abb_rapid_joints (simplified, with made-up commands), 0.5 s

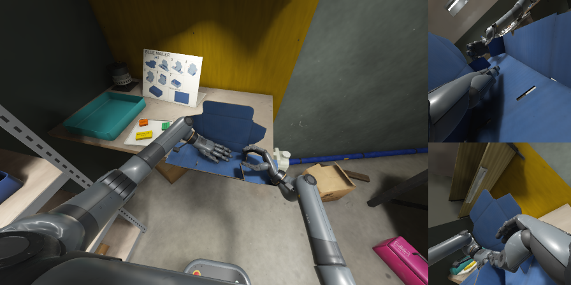R joints -1 13 -4 94 116 -49 -30, 531 -64 934, 7 100 -7, 91 -3 42, 38, tips 17 20 124, 26 75 125, 6 75 125, -15 72 121. L joints 37 25 -27 65 87 -77 -81, 582 94 817, -1 -23 -97, 10 97 -23, 28, tips 58 -103 74, 33 -143 97, 6 -153 101, -22 -144 97. Torso joints 705. Base. Head 8 48. Camera 123 11 1458, 67 9 -74, 14 -99 0
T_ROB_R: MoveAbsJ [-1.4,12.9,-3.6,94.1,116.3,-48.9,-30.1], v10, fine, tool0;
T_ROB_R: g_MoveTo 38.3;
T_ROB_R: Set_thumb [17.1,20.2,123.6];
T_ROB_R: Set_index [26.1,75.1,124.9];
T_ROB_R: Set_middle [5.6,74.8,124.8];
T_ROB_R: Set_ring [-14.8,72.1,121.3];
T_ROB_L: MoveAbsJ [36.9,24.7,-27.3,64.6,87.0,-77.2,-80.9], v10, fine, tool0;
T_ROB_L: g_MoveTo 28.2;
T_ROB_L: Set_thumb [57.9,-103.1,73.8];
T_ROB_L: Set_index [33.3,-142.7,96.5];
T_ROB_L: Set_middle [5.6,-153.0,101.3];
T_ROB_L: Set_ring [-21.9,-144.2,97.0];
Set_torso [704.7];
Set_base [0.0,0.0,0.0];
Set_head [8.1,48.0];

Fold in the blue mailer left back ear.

T_ROB_R: MoveAbsJ [-0.6,13.0,-3.6,92.6,116.2,-49.0,-29.8], v20, fine, tool0;
T_ROB_R: g_MoveTo 44.7;
T_ROB_R: Set_thumb [16.9,15.4,123.6];
T_ROB_R: Set_index [26.6,76.5,124.9];
T_ROB_R: Set_middle [5.6,77.2,124.8];
T_ROB_R: Set_ring [-16.1,81.6,120.4];
T_ROB_L: MoveAbsJ [38.3,24.1,-29.5,62.6,84.5,-77.1,-79.8], v20, fine, tool0;
T_ROB_L: g_MoveTo 13.1;
T_ROB_L: Set_thumb [57.5,-102.9,74.2];
T_ROB_L: Set_index [32.8,-142.2,97.2];
T_ROB_L: Set_middle [5.6,-127.9,121.9];
T_ROB_L: Set_ring [-21.7,-144.2,97.4];
Set_torso [703.8];
